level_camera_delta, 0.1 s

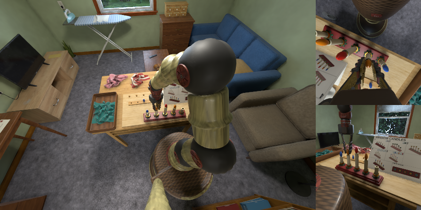R -11 742 425, 0 100 0, -81 0 -59, 20. Camera 925, 0 85 52, 100 0 0

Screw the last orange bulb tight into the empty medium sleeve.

R501500500500500500515
